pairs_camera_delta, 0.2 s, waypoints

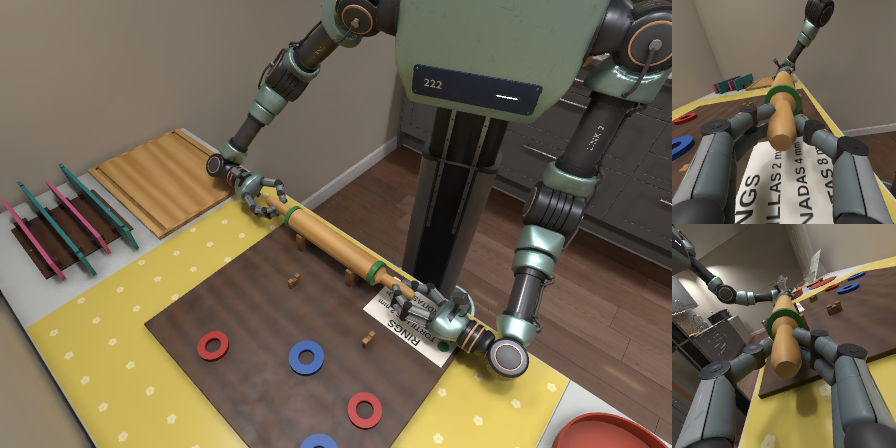R -152 -50 1018, 74 48 -47, -62 76 -19, 19, tips 0 -18 145, 12 17 146, -12 18 146. L 140 138 833, -74 -48 47, 66 -37 66, 19, tips 0 18 145, 12 -17 146, -12 -18 146. Base. Camera 767, -1 -70 -72

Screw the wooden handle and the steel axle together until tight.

R: position x=-1 y=+1 z=+0 rotation rx=+17.8 ry=+11.5 rz=-11.3 grip=-15 thumb thumb_x=+0 thumb_y=+7 thumb_z=-2 index index_x=+0 index_y=-5 index_z=-2 middle middle_x=+0 middle_y=-6 middle_z=-2 | L: position x=+0 y=+1 z=+0 rotation rx=-20.4 ry=-13.0 rz=+12.7 grip=-15 thumb thumb_x=+0 thumb_y=-7 thumb_z=-2 index index_x=+0 index_y=+4 index_z=-2 middle middle_x=+0 middle_y=+5 middle_z=-2 | base forward=+0 left=+0 turn_left=+0.0
